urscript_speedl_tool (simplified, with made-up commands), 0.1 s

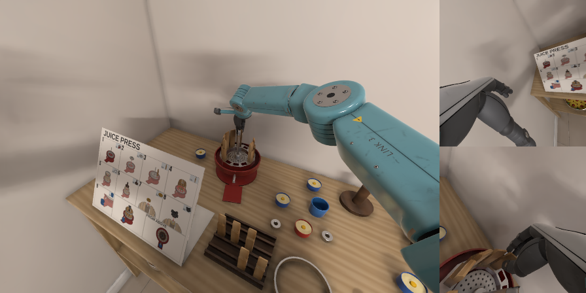R 84 407 643, 1 100 3, 22 -4 98, 18, tips 15 30 125, 21 63 126, 4 63 125. L -493 163 137, 0 100 0, 34 0 -94, 96, tips 15 12 123, 21 -106 124, 4 -106 125. Base. Head -20 37. Camera 1431, 0 60 80, 100 0 0

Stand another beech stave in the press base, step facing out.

right: speedl(in_tool([0.000, 0.001, -0.020, 0.00, 0.00, 0.00]), a=5)
right: rq_move(206)
right: set_thumb([0.000, 0.000, 0.000])
right: set_index([0.000, 0.000, 0.000])
right: set_middle([0.000, 0.000, 0.000])
left: speedl(in_tool([0.000, 0.000, 0.000, 0.00, 0.00, 0.00]), a=5)
left: rq_move(0)
left: set_thumb([0.000, 0.000, 0.000])
left: set_index([0.000, 0.000, 0.000])
left: set_middle([0.000, 0.000, 0.000])
set_base([0.000, 0.000, 0.00])
set_head([0.00, 0.00])
